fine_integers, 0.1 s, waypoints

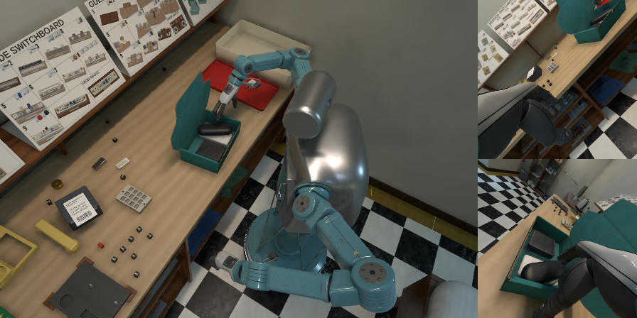R 410 -306 920, 1 1 -100, 63 78 1, 96, tips 15 -11 123, 21 105 125, 4 105 125. L 335 396 938, 0 0 -100, -87 50 0, 40, tips 15 -19 124, 21 -74 125, 4 -74 125. Base. Camera 354 730 2017, -2 -58 -81, -99 -8 8
40977,-30590,92043,10418,29600,208,9600,1507,-1060,12315,2085,10476,12453,394,10480,12523,33456,39643,93756,-15687,27189,-43,3988,1506,-1939,12419,2128,-7435,12542,399,-7417,12501,0,0,0

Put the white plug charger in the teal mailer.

39307,-36648,92197,12633,28713,24,9600,1511,-1081,12298,2102,10495,12410,391,10505,12536,33523,39683,93760,-15526,27299,-68,3902,1505,-2063,12417,2124,-7443,12540,395,-7459,12507,26,-2,6
